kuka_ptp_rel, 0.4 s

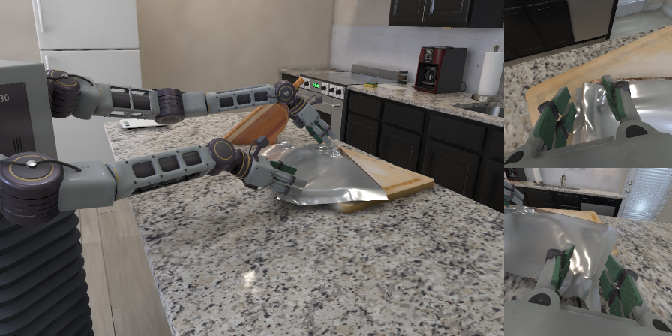R joints 72 -19 -80 48 -153 30 54, 695 395 79, 65 66 -39, 65 -74 -17, 57. L joints 55 64 -29 47 -120 55 15, 679 852 84, 61 32 -73, 62 -77 18, 57. Torso joints 323. Camera 986 -602 476, -36 87 -33, 92 38 1

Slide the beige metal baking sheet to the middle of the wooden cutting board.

R: PTP_REL {A1 -1.03, A2 10.10, A3 1.53, A4 20.09, A5 -3.75, A6 9.88, A7 4.37}
L: PTP_REL {A1 -10.20, A2 9.12, A3 -0.01, A4 17.94, A5 0.73, A6 3.87, A7 14.48}
